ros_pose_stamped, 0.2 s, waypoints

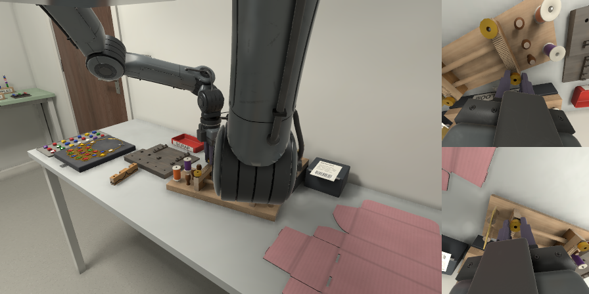R 392 -53 93, 0 0 -100, -68 73 0, 23. L 449 152 93, 0 0 -100, 39 92 0, 23. Base. Camera -168 -340 503, 73 53 -42, 59 -81 1
right_pose: {position: {x: 0.3922, y: -0.0535, z: 0.0932}, orientation: {x: 0.367, y: -0.930, z: 0.000, w: 0.002}}
right_gripper: {position: 0.0230}
left_pose: {position: {x: 0.4494, y: 0.1516, z: 0.0933}, orientation: {x: -0.199, y: -0.980, z: 0.000, w: 0.002}}
left_gripper: {position: 0.0230}
base: {forward: 0.0000, left: 0.0000, turn_left: 0.000}

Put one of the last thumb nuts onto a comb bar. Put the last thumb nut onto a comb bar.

right_pose: {position: {x: 0.3927, y: -0.0535, z: 0.0932}, orientation: {x: 0.238, y: -0.971, z: 0.000, w: 0.002}}
right_gripper: {position: 0.0330}
left_pose: {position: {x: 0.4495, y: 0.1524, z: 0.0924}, orientation: {x: -0.329, y: -0.944, z: 0.000, w: 0.002}}
left_gripper: {position: 0.0330}
base: {forward: 0.0000, left: -0.0006, turn_left: 0.000}
